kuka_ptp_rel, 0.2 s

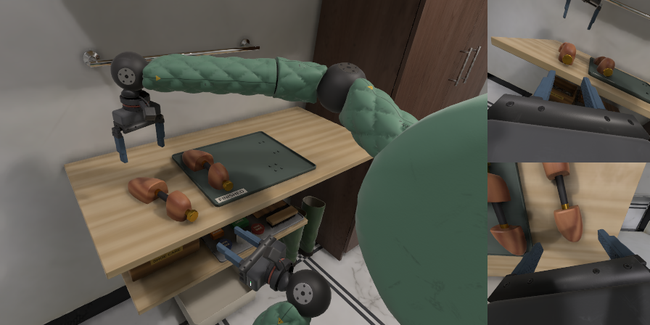R joints 104 11 -93 81 -77 91 -137, 804 151 144, 0 0 -100, -45 89 0, 106. L joints 18 9 -63 137 -74 -102 -127, 521 8 22, 90 43 0, 43 -89 14, 51. Torso joints 461. Base. Camera 58 206 546, 77 -37 -52, -41 -91 4

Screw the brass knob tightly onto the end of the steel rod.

END
